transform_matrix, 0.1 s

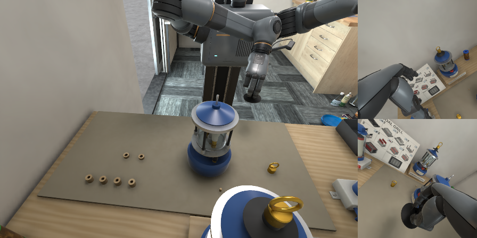R 377 49 200, 4 -2 -100, 94 -35 4, 12, tips 17 29 123, 25 60 124, 6 56 125, -14 43 56. L 610 121 500, -1 0 -100, -100 0 1, 96, tips 17 13 122, 29 -106 123, 6 -107 125, -18 -107 121. Base. Camera 952 -176 562, -75 -7 -66, -8 100 -2
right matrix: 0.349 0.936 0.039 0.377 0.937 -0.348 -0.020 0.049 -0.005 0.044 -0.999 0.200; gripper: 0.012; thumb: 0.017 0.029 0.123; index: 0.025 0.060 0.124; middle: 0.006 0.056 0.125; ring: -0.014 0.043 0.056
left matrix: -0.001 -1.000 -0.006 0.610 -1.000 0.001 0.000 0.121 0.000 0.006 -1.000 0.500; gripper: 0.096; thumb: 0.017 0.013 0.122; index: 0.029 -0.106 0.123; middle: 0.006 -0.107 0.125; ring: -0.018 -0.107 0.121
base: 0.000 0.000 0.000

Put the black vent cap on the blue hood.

right matrix: 0.319 0.947 0.040 0.406 0.948 -0.319 -0.018 0.022 -0.005 0.044 -0.999 0.232; gripper: 0.000; thumb: 0.019 0.052 0.115; index: 0.024 0.048 0.121; middle: 0.006 0.045 0.120; ring: -0.013 0.042 0.057
left matrix: -0.001 -1.000 -0.007 0.610 -1.000 0.001 0.001 0.120 -0.001 0.007 -1.000 0.500
